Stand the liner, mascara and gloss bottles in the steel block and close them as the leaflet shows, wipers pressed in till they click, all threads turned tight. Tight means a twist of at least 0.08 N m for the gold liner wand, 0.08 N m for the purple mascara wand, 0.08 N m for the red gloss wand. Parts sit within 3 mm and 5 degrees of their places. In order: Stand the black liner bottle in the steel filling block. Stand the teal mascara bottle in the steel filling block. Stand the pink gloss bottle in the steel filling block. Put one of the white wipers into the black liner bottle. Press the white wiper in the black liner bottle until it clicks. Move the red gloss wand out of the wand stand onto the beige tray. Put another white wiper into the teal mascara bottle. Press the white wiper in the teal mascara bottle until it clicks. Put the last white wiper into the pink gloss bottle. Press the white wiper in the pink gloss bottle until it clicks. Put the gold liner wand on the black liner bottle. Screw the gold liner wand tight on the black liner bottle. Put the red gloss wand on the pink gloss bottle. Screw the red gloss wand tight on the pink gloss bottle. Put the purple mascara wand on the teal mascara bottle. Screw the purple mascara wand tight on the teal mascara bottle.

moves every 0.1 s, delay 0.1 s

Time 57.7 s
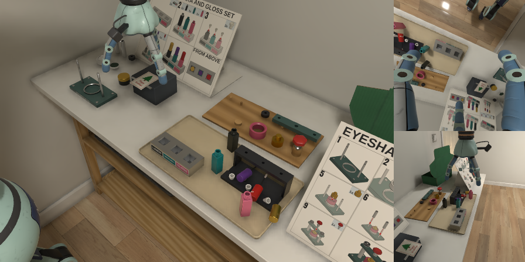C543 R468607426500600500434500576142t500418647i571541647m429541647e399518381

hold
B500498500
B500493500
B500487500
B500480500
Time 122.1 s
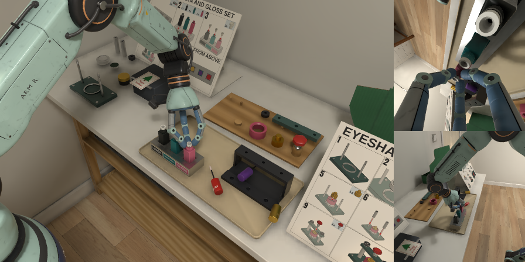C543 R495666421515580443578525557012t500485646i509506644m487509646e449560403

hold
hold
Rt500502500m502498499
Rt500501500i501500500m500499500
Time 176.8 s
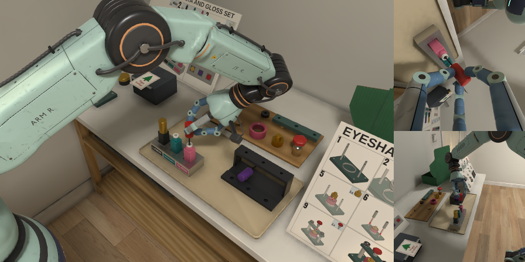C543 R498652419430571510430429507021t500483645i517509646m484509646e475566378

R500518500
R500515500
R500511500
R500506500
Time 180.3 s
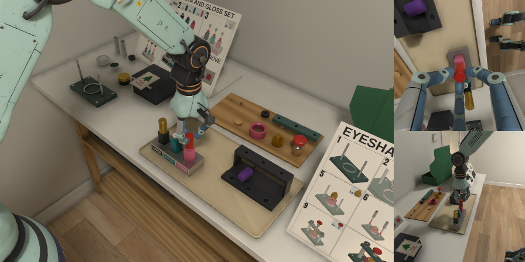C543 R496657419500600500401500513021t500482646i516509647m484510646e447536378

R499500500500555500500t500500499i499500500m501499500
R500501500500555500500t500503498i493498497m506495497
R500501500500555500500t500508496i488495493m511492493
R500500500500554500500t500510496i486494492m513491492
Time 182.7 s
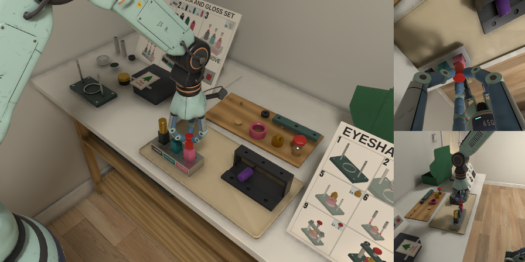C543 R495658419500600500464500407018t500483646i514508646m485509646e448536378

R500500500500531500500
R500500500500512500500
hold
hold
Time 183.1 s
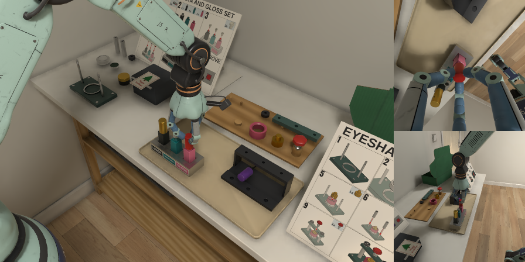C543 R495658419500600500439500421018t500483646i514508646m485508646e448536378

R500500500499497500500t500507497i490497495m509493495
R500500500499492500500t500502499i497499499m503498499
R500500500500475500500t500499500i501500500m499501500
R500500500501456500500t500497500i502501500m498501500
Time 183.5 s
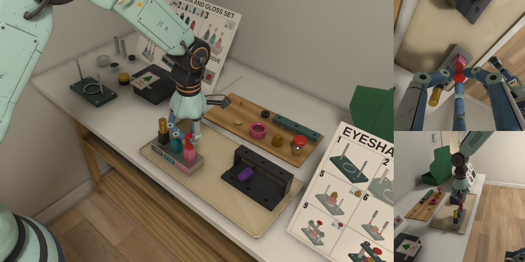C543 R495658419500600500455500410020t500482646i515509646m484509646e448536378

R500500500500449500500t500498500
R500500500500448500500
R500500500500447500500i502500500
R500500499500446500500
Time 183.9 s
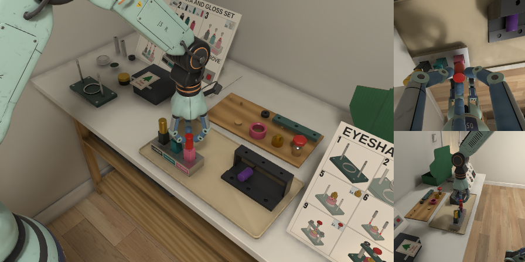C543 R495658419500600500532500405023t500480646i517509646m482510646e448536378

R500500500500446500500i501501500m500501500
R500500500500446500500t500499500i501501500m499501500
R500500500500446501500
R500500500500447501500
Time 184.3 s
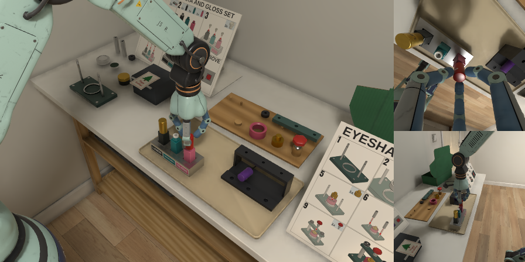C543 R495658418500600500591500459025t500479646i518510646m482510646e448536378

R500500500500447500500
R500500500500446500500
R500500500500447500500t500499500
R500500500500447500500t500499501
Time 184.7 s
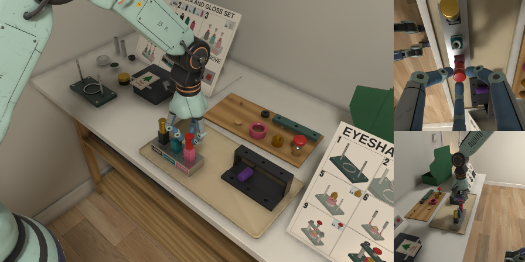C543 R495658419500600500593500537026t500479646i518510646m482511646e447536378

R500500500500446500500
R500500500500446501500
R500500500500446501500
R500500500500447500500
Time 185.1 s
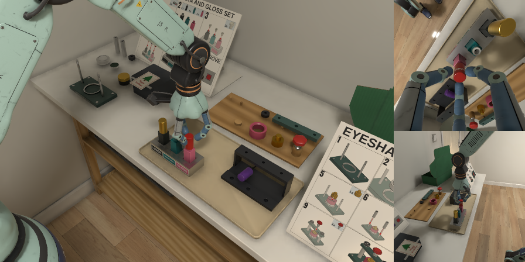C543 R495658419500600500537500593027t500478647i518510646m482511646e448536378

R500500500500446500500
R500500500500447500500
R500500500500447500500
R500500500500447500500
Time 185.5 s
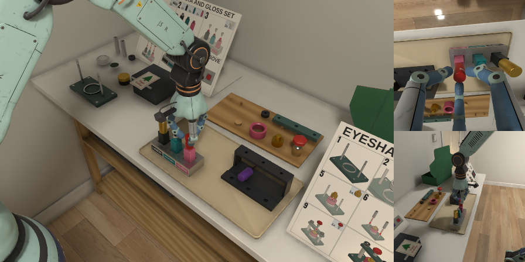C543 R495658418500600500459500591027t500478647i518510646m482511646e447536378

R500500500500446500500
R500500500500447500500
R500500500500447500500
R500500500500450500500
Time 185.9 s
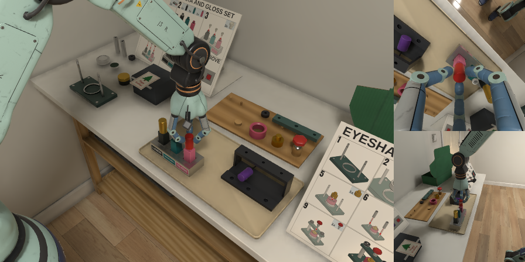C543 R495658418500600500405500532027t500478647i518510646m482511646e447536378

R500500500500470500500
R500500500500489500500
hold
hold
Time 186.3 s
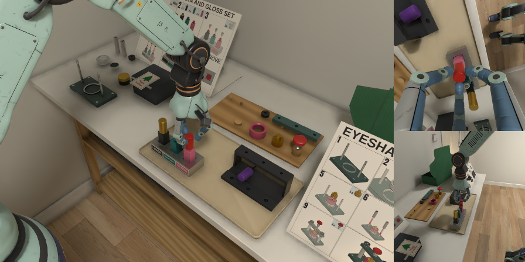C543 R495658418500600500400500505027t500478647i518510646m482511646e447536378

R500500500500506500500t500505500i496498501m504498501
R500500500500514500500
R500500500500530500500t500506500i496498500m504498500
R500500500500544500500t500501499m501499499
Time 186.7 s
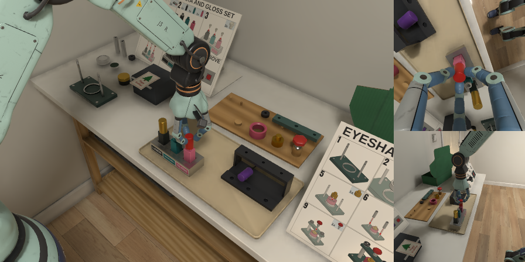C543 R495658419500600500404500530020t500482647i516509647m484510648e447536378

R500501500500551500500t500504498i493497497m506495497
R500501500500553500500t500508496i488494494m511492494
R500500500500552500500t500512495i485492492m515490492
R500500500500553500500m514491492
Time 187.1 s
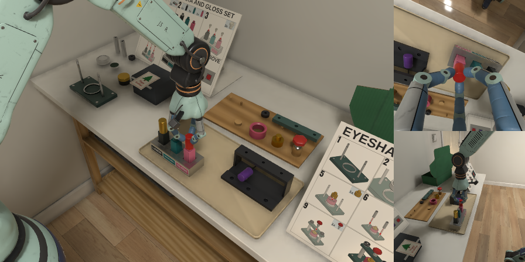C543 R495658419500600500453500588018t500483646i515508647m485509647e448536378

R500500500500553500500t500511495
R500500500500553500500
R500500500500553500500
R500500500500552500500
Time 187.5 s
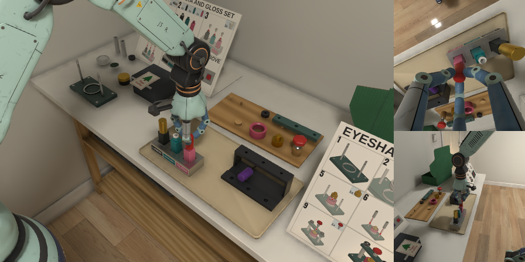C543 R495658419500600500531500595018t500483646i515508647m485509647e448536378

R500500500500553500500
R500500500500553500500
R500500500500552500500
R500500500500554500500
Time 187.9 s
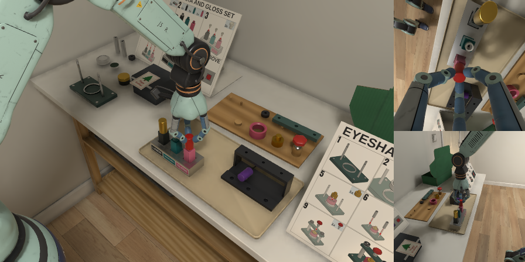C543 R495658419500600500590500544018t500483646i515508647m485509647e448536378

R500500500500552500500
R500500500500553500500
R500499500500553500500
R500499500500552500500
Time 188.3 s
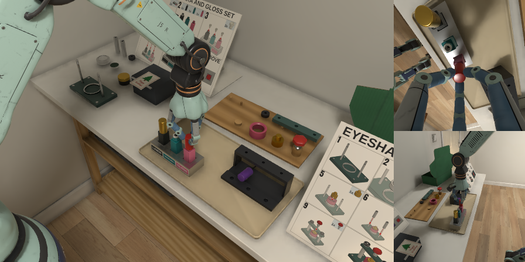C543 R495658419500600500594500466018t500483646i515508647m485509647e448536378

R500500499500552500500
R500500499500554500500
R500500500500553500500
R500500500499552500500
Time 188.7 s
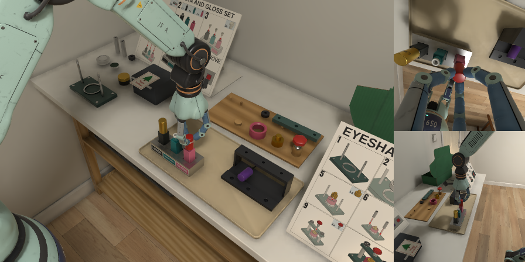C543 R495658418500600500541500409018t500483646i515508647m485509647e448536378

R500500500499552500500
R499500500500553500500
R499500500500552499500
R500500500500549499500
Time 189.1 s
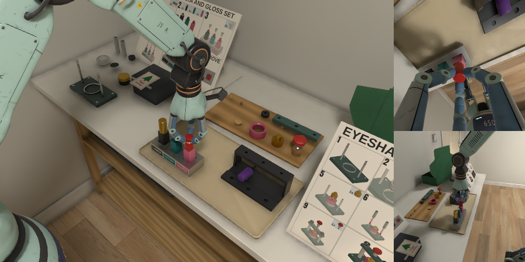C543 R495658418500600500464500407018t500483646i515508647m485509647e448536378

R500500500500530500500
hold
R500500500500502500500
hold
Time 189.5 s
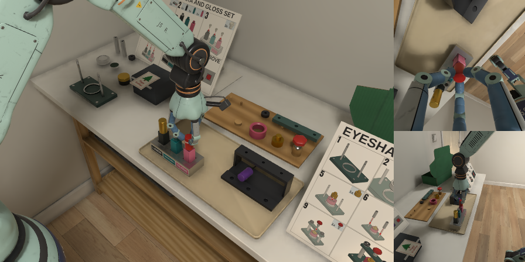C543 R495658418500600500440500420018t500483646i515508647m485509647e448536378

hold
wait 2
R500500500500498500500t500505498i492496497m507495497
R500500500500492500500t500500499i499500500m501500500
R500500500500474500500t500498500i502501500m498501500
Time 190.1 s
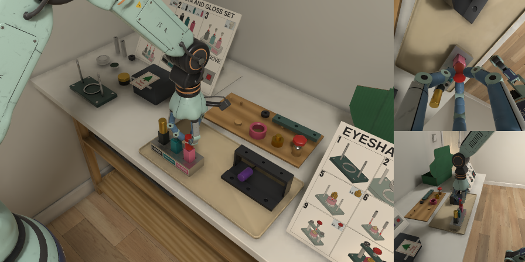C543 R495658418500600500442501418018t500483647i515508647m485509647e448536378

R500499500500456500500t500496500i503502500m497502500
R500500500500449500500t500497500
R500500500500447500500i502501500
R500500500500446500500
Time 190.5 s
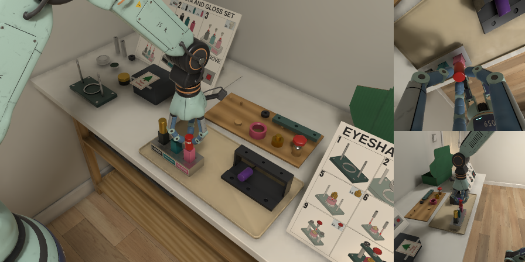C543 R495658418500600500502500400025t500479647i518510647m482511647e448536378

R500500500500445500500
R500500500500446500500
R500500500500447500500
R500500500500448500500m500500499
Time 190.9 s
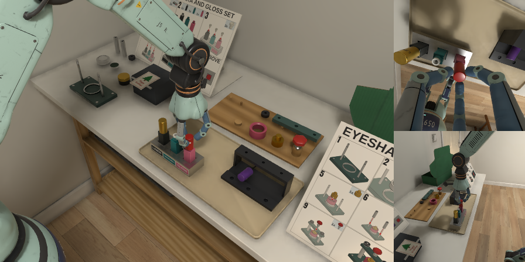C543 R495658418500600500575500434026t500479647i518510647m482511647e448536378

R500500500500448500500
R500500500500446500500
R501500500499446500500
R501500500499447500500
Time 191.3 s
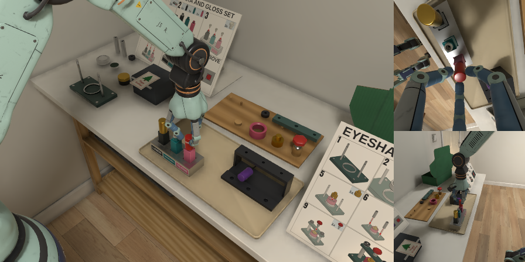C543 R495658418500600500600500508026t500479646i518510647m482511646e448536378

R500500500500446501500
R499500500500446501500
R500500500500446500500
R500500500500446500500
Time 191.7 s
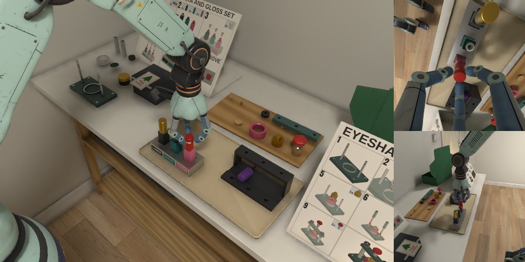C543 R495658418500600500563500578026t500479646i518510647m482511646e448536378

R500500500500446500500
R500500500500446500500
R500500500500447500500
R500500500500447500500
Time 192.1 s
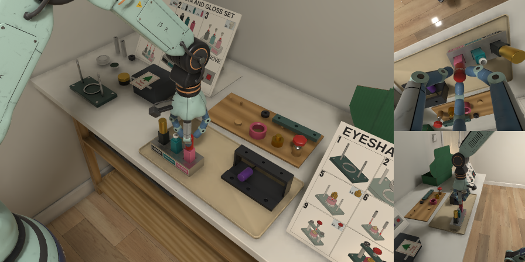C543 R495658418500600500487500599026t500479646i518510647m482511646e448536378

R500500500500446500500
R500500500500447500500
R500500500500447500500
R500500500500447500500
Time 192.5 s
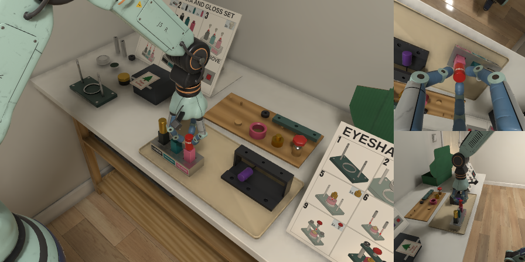C543 R495658418500600500419500558026t500479646i518510647m482511646e448536378

R500500500500451500500
R500500500500470500500
R500500500500489500500
hold
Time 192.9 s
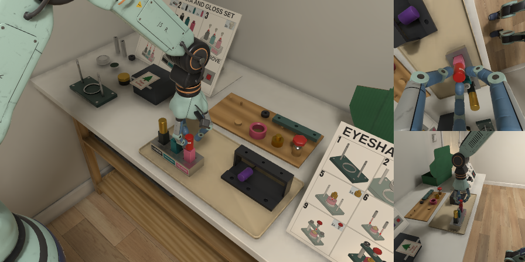C543 R495658418500600500400500505026t500479646i518510647m482511646e448536378

hold
R500500500500506500500t500505500i495497499m503498500
R500500500500514500500
R500500500500530500500t500505500i495497500m503498500
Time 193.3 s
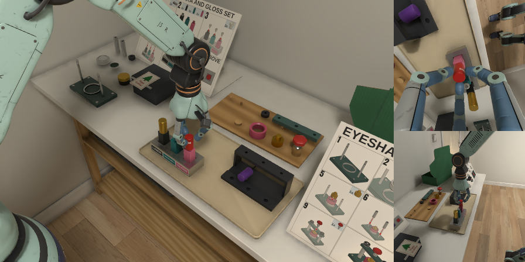C543 R495658418500600500401500510022t500481647i516509647m483510646e448536378

R500500500500545500500t500501500i499499500m501499500
R500500500500552500500t500505498i493497497m506496497
R500501500500553500500t500509495i488494493m511493494
R500501500500553500500t500511495i486493492m513491493
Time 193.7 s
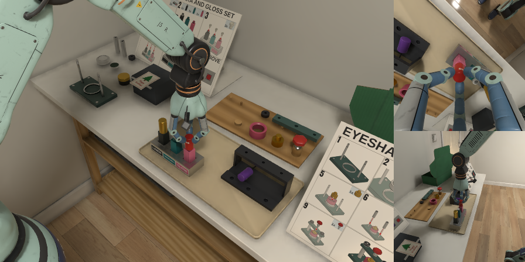C543 R495658418500600500428500570019t500483647i515508647m484510646e448536378

R500500500500553500500t500510495
R500500500500553500500
R500500500500553500500i487494493
R500500500500554500500
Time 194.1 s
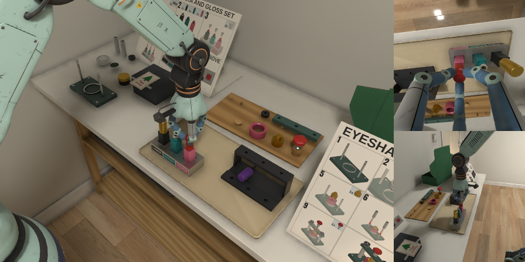C543 R495658418500600500500500600017t500484646i514508646m485509646e448536378

R500500500500553500500
R500500500500554500500
R500500500500552500500
R500500500500552500500
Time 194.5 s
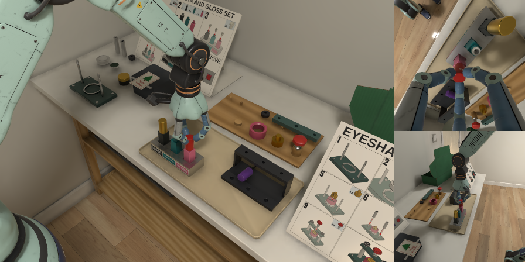C543 R495658418500600500572500569017t500484646i514508646m485509646e448536378

R500500500500554500500
R500500500500553500500
R500500500500553500500
R500500500500553500500
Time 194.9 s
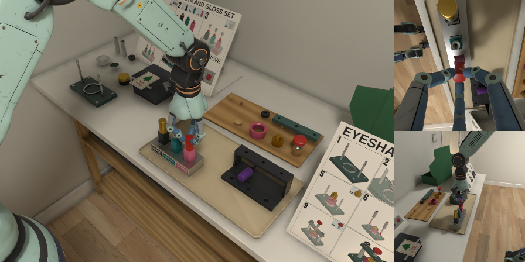C543 R495658419500600500600500496017t500484646i514508646m485509646e448537378

R500500500500553500500
R500500500500552500500
R500500500500553500500
R500500500500553500500
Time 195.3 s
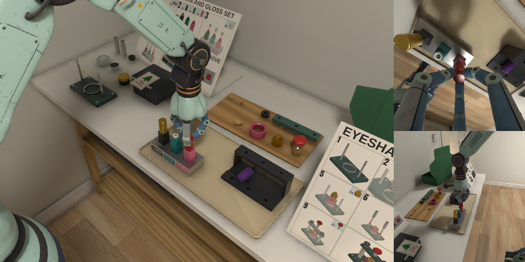C543 R495659419500600500567500426017t500484646i514508646m485509646e448537378

R500500500500554500500
R500500499500554500500
R500500499500553500500
R500500500499553500500
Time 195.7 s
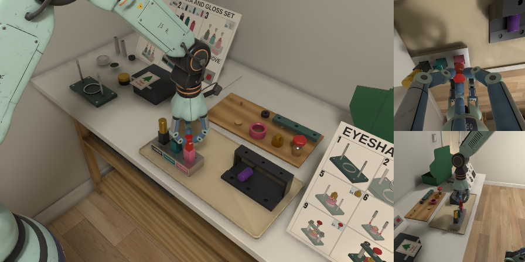C543 R495659418500600500493500400017t500484646i514508646m485509646e448537378

R500500500499550500500
R499500500500531499500
R499500500500512499500
R500500500500502500500i487495493m512491493
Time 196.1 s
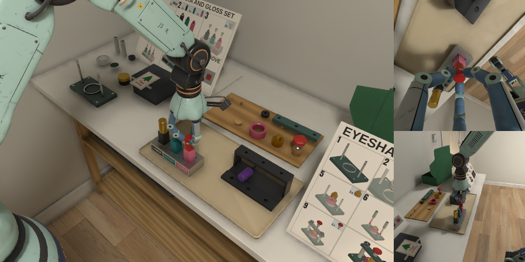C543 R495659418500600500440500420017t500484646i514508646m485509646e448536378

hold
hold
R500500500500498500500t500507497i490496495m510494495
R500500500500492500500t500502499i497499499m503498499
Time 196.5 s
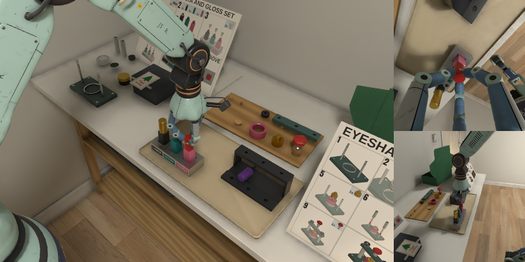C543 R495659418500600500440500420017t500484646i514508646m484509646e448537378

R500500500500474500500t500499500i501500500m499501500
R500500500500456500500t500497500i503501500m498502500
R500500500500449500500
R500500500500446500500m499501500
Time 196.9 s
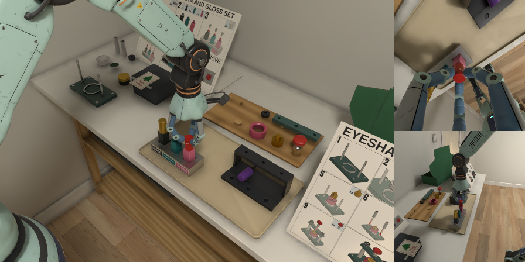C543 R495659418500600500482500402022t500481646i516509646m482510646e448537378

R500500500500446500500t500499500i502501500m500499500
R500500500500447500500t500499500m500499500
R500500500500447500500t500499500
R500500500500447500500t500499500m500501500
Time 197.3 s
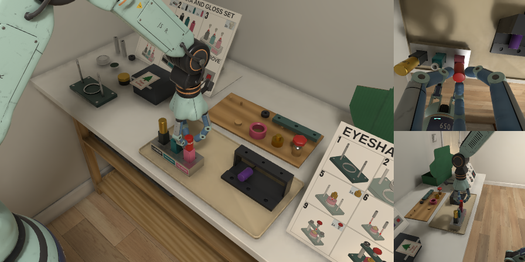C543 R495659418500600500560500420025t500480646i518510646m482510646e448537378

R500500500500447500500
R500500500500447501500
R500500500500447501500
R500501500500446500500
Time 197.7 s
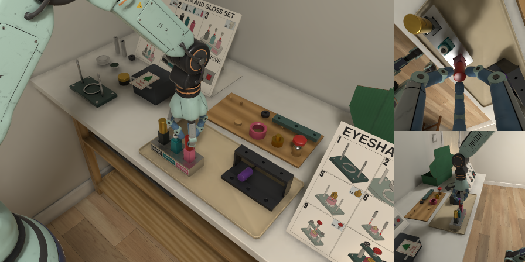C543 R495659418500600500599500488026t500479646i518510646m482511646e448537378

R500501500500447500500
R500500500500446500500
R500500500500447500500
R500500500500447500500
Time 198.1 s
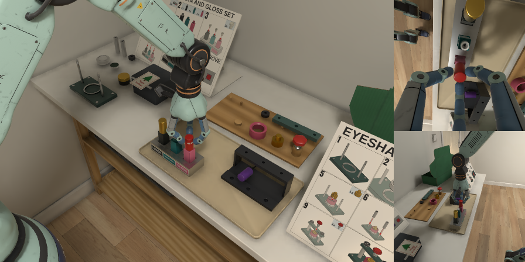C543 R495659418500600500578500563026t500479646i518510646m482511646e448537378

R500500500500446500500
R500500500500447500500
R500500500500447500500
R500500500500446500500
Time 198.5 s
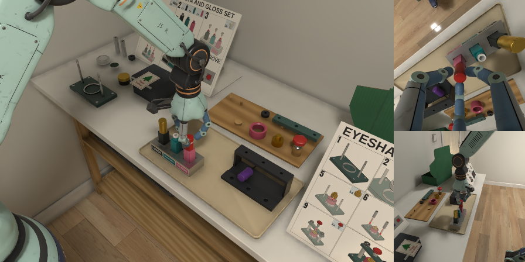C543 R495659418500600500508500600026t500479646i518510646m482511646e448537378

R500500500500446500500
R500500500500446500500
R500500500500447500500
R500500500500447500500
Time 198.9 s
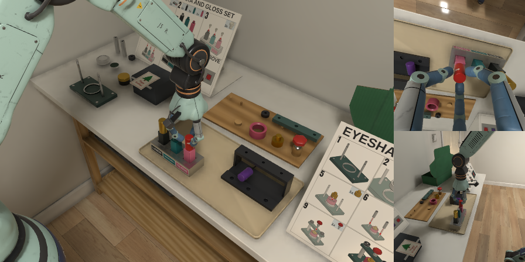C543 R495659418500600500433500574026t500479646i518510646m482511646e448537378

R500500500500446500500
R500500500500451500500
R500500500500468500500
hold
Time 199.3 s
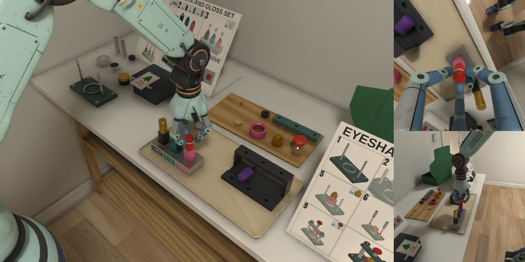C543 R495659418500600500400500509026t500479646i518510646m482511646e448537378

hold
hold
R500500500500506500500t500504500i496498500m504497500
R500500500500514500500
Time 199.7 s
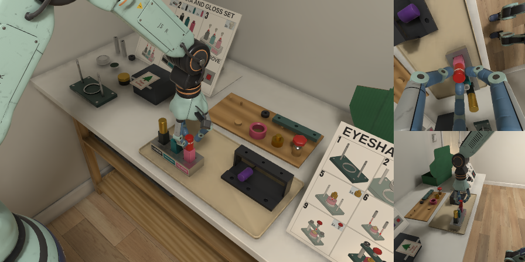C543 R495659418500600500400500506026t500479646i518510646m482511646e448537378

R500500500500530500500t500504500
R500500500500545500500t500501500i499500500m500499500
R500500500500552500500t500504498i495497497m505496497
R500500500500552500500t500508496i489494494m510493494
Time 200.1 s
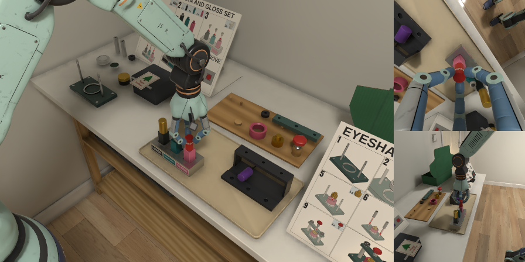C543 R495659418500600500417500555021t500482647i516509647m484510647e448537378

R500500500499553500500t500511495i486493493m514491492
R500500500499555500500m513491493
R500500501500554500500
R500500500500553500500
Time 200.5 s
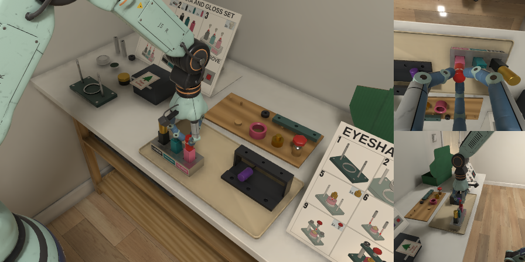C543 R495659419500600499482501598018t500483646i514508646m486509646e448537378

R500500500500553500500
R500500500500554500500
R500501500500553500500
R500501500500554500500
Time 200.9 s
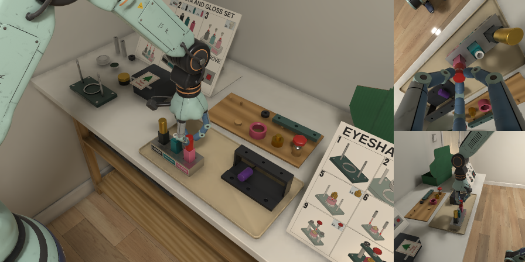C543 R495659419500600499559501581018t500483646i514508646m486509646e448537378

R500500500500553500500
R500500499500554499500
R500500499500553499500
R500500500500553500500
